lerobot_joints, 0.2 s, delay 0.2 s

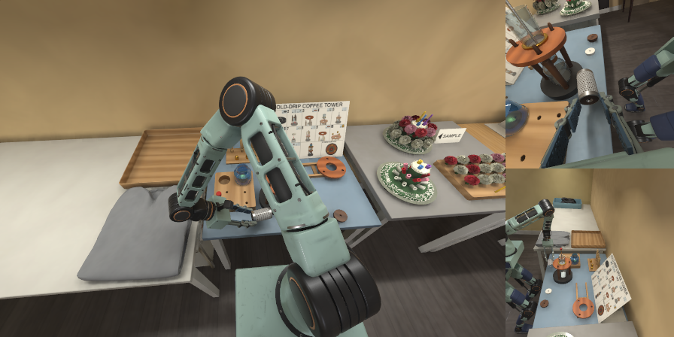R joints -16 61 43 119 -68 83 9, 313 120 92, 15 -72 -68, -98 -21 0, 43. Torso joints 350. Base. Camera -3 129 762, 64 -5 -76, -8 -100 0
{"j1.pos": -16.1, "j2.pos": 60.7, "j3.pos": 42.5, "j4.pos": 119.2, "j5.pos": -68.3, "j6.pos": 83.1, "j7.pos": 8.9, "grip.pos": 31, "t1.pos": 350.2, "forward.pos": 0.0, "left.pos": 0.0, "turn_left.pos": 0.0}

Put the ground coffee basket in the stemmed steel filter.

{"j1.pos": 2.4, "j2.pos": 43.8, "j3.pos": 56.8, "j4.pos": 127.6, "j5.pos": -59.8, "j6.pos": 73.9, "j7.pos": -0.4, "grip.pos": 26, "t1.pos": 350.9, "forward.pos": 0.0, "left.pos": -0.2, "turn_left.pos": 0.0}
